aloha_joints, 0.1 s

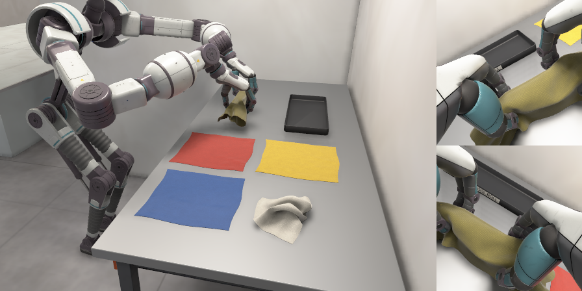R joints 93 44 -63 108 51 -72 53, 782 -101 935, -1 16 -99, 99 15 1, 52, tips 22 23 153, 30 92 154, 6 98 155. L joints 109 40 -83 108 50 -69 72, 778 28 936, 0 -17 -99, -100 7 -1, 16, tips 22 -42 152, 30 -80 154, 6 -78 153. Torso joints 405. Base. Camera 1040 -1446 1435, -22 87 -44, 97 24 0
[1.902, 0.692, -1.456, 1.885, 0.881, -1.202, 1.257, 0.14, 0.022, -0.042, 0.152, 0.030, -0.080, 0.154, 0.006, -0.078, 0.153, 1.627, 0.770, -1.095, 1.888, 0.889, -1.259, 0.927, 0.43, 0.022, 0.023, 0.153, 0.030, 0.092, 0.154, 0.006, 0.098, 0.155, 0.405, 0.000, 0.000, 0.000]

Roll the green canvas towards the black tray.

[1.916, 0.693, -1.446, 1.866, 0.906, -1.201, 1.231, 0.02, 0.023, -0.047, 0.151, 0.030, -0.073, 0.152, 0.006, -0.077, 0.153, 1.658, 0.759, -1.103, 1.870, 0.905, -1.264, 0.924, 0.31, 0.022, 0.033, 0.152, 0.030, 0.088, 0.154, 0.006, 0.091, 0.154, 0.405, 0.000, 0.000, 0.000]
